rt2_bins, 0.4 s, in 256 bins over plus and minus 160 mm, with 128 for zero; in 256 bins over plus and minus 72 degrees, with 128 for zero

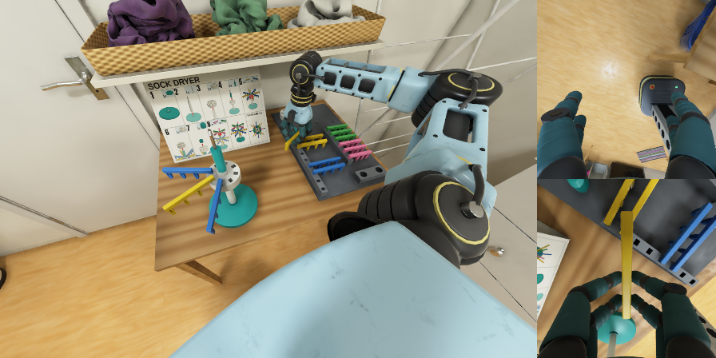R 439 -417 148, 1 2 -100, -97 -24 -1, 5, tips 18 -10 129, 19 11 130, -19 11 130, -19 -11 130. L 354 378 237, 0 0 -100, 0 -100 0, 112, tips 19 66 131, 19 -66 131, -19 -66 131, -19 66 131. Base. Head -38 54. Camera 110 -45 572, 46 -36 -81, -62 -79 0

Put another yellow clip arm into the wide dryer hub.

0 141 173 150 127 128 158 255 128 128 128 128 128 128 128 128 128 128 128 128 128 128 128 128 128 128 0 128 128 128 128 128 128 128 128 128 128 128 128 128 128 128 128 128
